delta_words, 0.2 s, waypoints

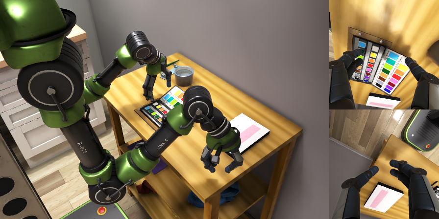R 120 697 553, 0 100 1, -95 0 31, 25, tips 0 -21 145, 12 21 147, -12 20 147. L -63 706 949, 3 100 -5, 64 2 77, 97, tips 0 57 146, 12 -57 147, -12 -56 147. Base. Camera 771, -4 65 76, 100 6 0

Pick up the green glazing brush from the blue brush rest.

R left 10 up 25 near 70 tipnear 1 cw 13t500499500i500500500m500500500 L down 10 away 50 tipnear 4 ccw 19 tipright 4 close 34t500482491i500518493m500520490 B500500500
